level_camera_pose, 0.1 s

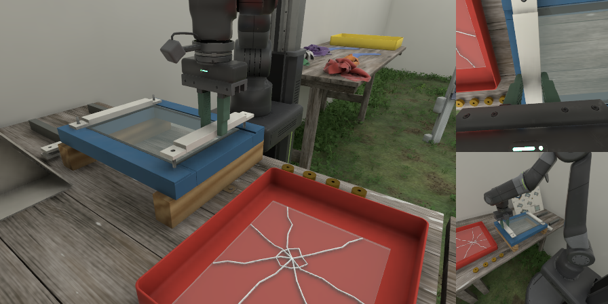R -25 208 504, -1 100 0, -81 0 59, 29. Base. Camera 336, 0 46 89, 100 -1 0
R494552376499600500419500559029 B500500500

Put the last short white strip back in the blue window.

R494553376499600500419500559000
